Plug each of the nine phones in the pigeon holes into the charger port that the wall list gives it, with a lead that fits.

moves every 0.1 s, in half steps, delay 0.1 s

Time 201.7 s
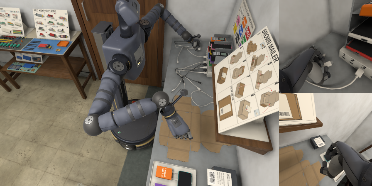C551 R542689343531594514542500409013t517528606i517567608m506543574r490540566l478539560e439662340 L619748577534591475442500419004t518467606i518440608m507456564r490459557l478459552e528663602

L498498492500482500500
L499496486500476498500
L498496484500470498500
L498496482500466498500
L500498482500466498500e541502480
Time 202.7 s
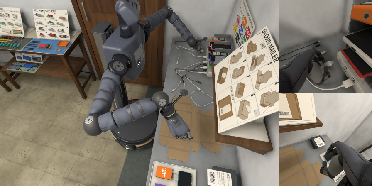C551 R542689343531594514542500409013t517528606i517567608m506543574r490540566l478539560e439662340 L625751571543590491479500402005t519467606i518441608m507455563r490457556l478458551e546665592

L510506498
hold
hold
L504500499504504499500
L510500498505508497500
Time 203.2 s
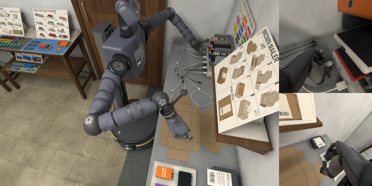C551 R542689343531594514542500409013t517528606i517567608m506543574r490540566l478539560e439662340 L628753570543590491479500402005t519467606i518441608m507455563r490457556l478458551e549666589

L510500498
L508500498
L505500497
L507498496
L509498496t501491495i502510494
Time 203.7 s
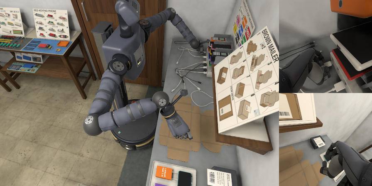C551 R542689343531594514542500409013t517528606i517567608m506543574r490540566l478539560e439662340 L630753570544589491476503403005t518467606i518440608m507455563r490457556l478458551e550666588

L511500495t501489494i502512493
Lt502487493i503514492
Lt502485492i503516491
Lt503483490i504517489
Lt503481489i504519488
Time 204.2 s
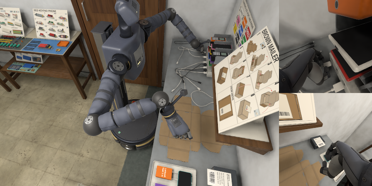C551 R542689343531594514542500409013t517528606i517567608m506543574r490540566l478539560e439662340 L631753569544589491476503403004t518467606i519440608m507455563r490457556l478458551e551667588

hold
L507500496496500501500
L511500495488500503500
L515500494498500500500
L519500492518502496500
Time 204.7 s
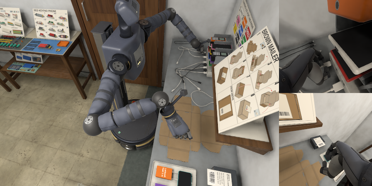C551 R542689343531594514542500409013t517528606i517567608m506543574r490540566l478539560e439662340 L631753569543589488476499403004t518467606i518440608m507455563r490457556l478458551e550666588

L520500489512502497500
L520500489488500503500
L519498492484500502500
L515498492500502498500
L515498492507502496500
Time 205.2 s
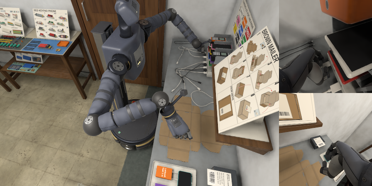C551 R542689343531594514542500409013t517528606i517567608m506543574r490540566l478539560e439662340 L633754569543590489476499403004t517467606i518441608m507455563r490457556l478458551e551667587

hold
L511498493500500500500
L511496493
Lt504482491i504518489
Lt502491496i502509496
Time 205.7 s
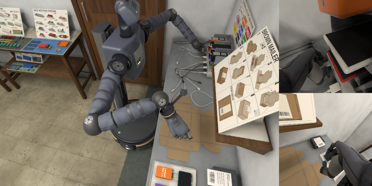C551 R542689343531594514542500409013t517528606i517567608m506543574r490540566l478539560e439662340 L633754569544590492476503403004t517467606i518440608m507455563r490457556l478458551e552667586

Lt500501500i500501500
Lt500502500i500499500
Lt500503500i499497500
Lt500505501i499497499
Lt500503500i500497499
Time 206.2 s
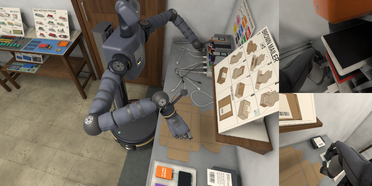C551 R542689343531594514542500409013t517528606i517567608m506543574r490540566l478539560e439662340 L635753568544589491475503403007t517468606i518438609m507455563r490457556l478458551e553667586

hold
hold
L497500503
L493500504
L491500504m500501502r500501501l500501501
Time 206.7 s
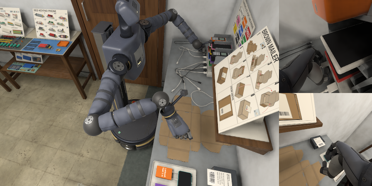C551 R542689343531594514542500409013t517528606i517567608m506543574r490540566l478539560e439662340 L635753568544589491475503403012t517471606i518435608m507455563r490457556l478458551e553667586

L488500503m500501506r500502504l500500503
L486486503m500502507r500501503l500501504
L484464504m500501507r500501507l501503504
L479446515500494500500t501500500m500500505l501502505
L472440529500484500500m500499504
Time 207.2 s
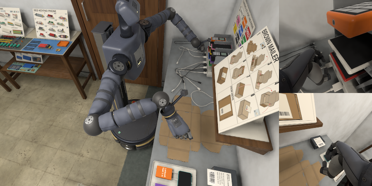C551 R542689343531594514542500409013t517528606i517567608m506543574r490540566l478539560e439662340 L631748569544589492476503403011t517471606i518435608m507457571r490459562l478461556e549666589

L471456544500474502500r500500502
L474480554499468502500r500500502l500500502
L477496559499466502500
L477500561499464502500
L475500561499462502500
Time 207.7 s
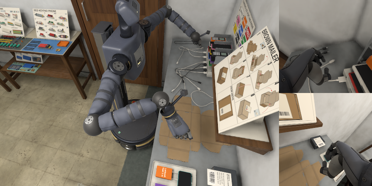C551 R542689343531594514542500409013t517528606i517567608m506543574r490540566l478539560e439662340 L624741583544590503502502400011t518472606i518435608m507456574r490460566l478461560e543663594

L475500559500464500500
L477500559500464500500
L477500559499464502500
L477500559499464502500
L477500561498464500500
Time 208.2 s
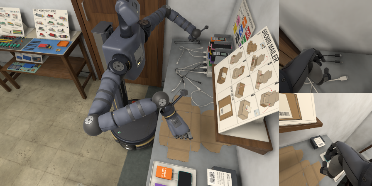C551 R542689343531594514542500409013t517528606i517567608m506543574r490540566l478539560e439662340 L617741599539591516536501407011t518472606i518435608m507456574r490459566l478461560e541664595

L477506561498464500500
L477514559498464500500e511496495
L481526550500468502500e516498488
L486534538500476500500
L491532523500486500500
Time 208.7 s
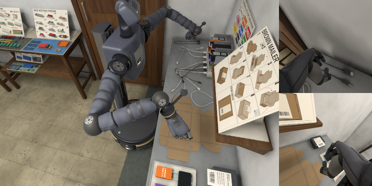C551 R542689343531594514542500409013t517528606i517567608m506543574r490540566l478539560e439662340 L611745615532591526563500422011t518472606i518435608m507456574r490459566l478461560e543663594

L496514509
hold
hold
L502502501500500502500
L511522510497500503500
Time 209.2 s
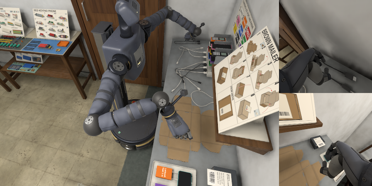C551 R542689343531594514542500409013t517528606i517567608m506543574r490540566l478539560e439662340 L610748617531591527566500425011t518472606i518435608m507456574r490459566l478461560e544665593

L519542518495500505500
L518546516
L510540508499500502500
L503522503
hold
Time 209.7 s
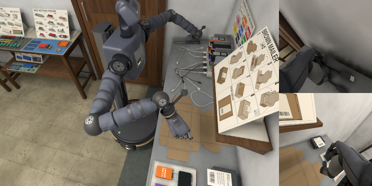C551 R542689343531594514542500409013t517528606i517567608m506543574r490540566l478539560e439662340 L614757620528593525566500425011t518471605i518435607m507456574r490459566l478461560e551669588

Lt499501501
hold
Lt499496501i500503501
Li500504501
Li500505500
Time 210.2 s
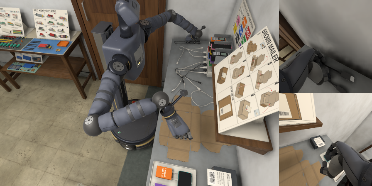C551 R542689343531594514542500409013t517528606i517567608m506543574r490540566l478539560e439662340 L614757620528593525566500425009t518470606i518436608m507456574r490459566l478461560e551669587

Lt499497500i500505500
Li501505500
Lt500498500i501505500
Lt500497500i501505500
Li500505500
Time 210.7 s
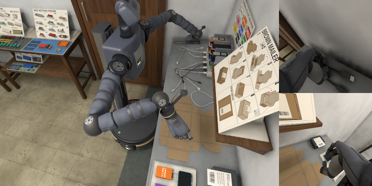C551 R542689343531594514542500409013t517528606i517567608m506543574r490540566l478539560e439662340 L614757620528593525566500425002t518466606i519444608m507456574r490459566l478461560e551669587

Lt499497500i500504500
Lt499497501i500504500
Lt499496501i500504500
Lt499496500i500504499
Lt499496500i501504499
